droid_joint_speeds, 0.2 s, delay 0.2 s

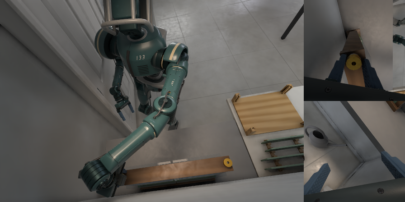R joints -27 18 -18 122 -145 51 -90, 292 -73 46, 42 60 -68, 83 5 56, 110. L joints 105 17 -87 33 -88 107 -63, 621 239 435, -1 0 -100, -98 -18 1, 35. Torso joints 485. Base. Camera 539 448 1076, -36 -35 -87, -47 87 -16

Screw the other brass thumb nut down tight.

[0.00, 0.00, 0.00, 0.00, 0.00, 0.00, 0.00, 0.00, 0.00, 0.01, 0.00, 0.02, 0.00, 0.00, 0.08, 0.78, 0.000, 0.000, 0.000, 0.00]
